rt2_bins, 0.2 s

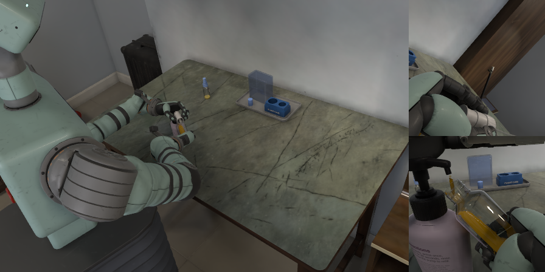R 440 229 46, 22 73 -64, 96 -26 3, 0, tips -6 14 97, 17 29 65, 5 24 60. L 423 191 172, -28 -96 -1, -96 28 0, 14, tips 13 -25 104, 18 -51 105, 3 -53 105. Base. Camera -11 -693 887, 39 66 -64, 79 -60 -14

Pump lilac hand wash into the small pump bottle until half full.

0 128 128 128 128 128 128 249 128 128 128 128 128 128 128 128 128 128 128 125 128 128 128 253 128 128 128 128 128 128 127 127 128 128 128 128
